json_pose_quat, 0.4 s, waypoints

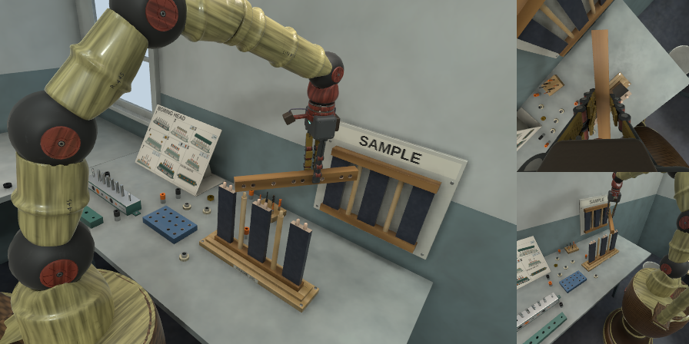R 584 -298 376, 10 -4 -99, -80 -60 -5, 25. Base. Camera -230 -486 812, 80 35 -48, 44 -89 9
{"arm": {"position": [0.584, -0.298, 0.376], "rotation": [0.002, -0.892, 0.449, -0.053], "gripper": 0.025}, "base": [0.000, 0.000, 0.000]}

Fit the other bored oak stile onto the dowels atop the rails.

{"arm": {"position": [0.568, -0.270, 0.380], "rotation": [0.048, -0.751, 0.635, -0.173], "gripper": 0.001}}
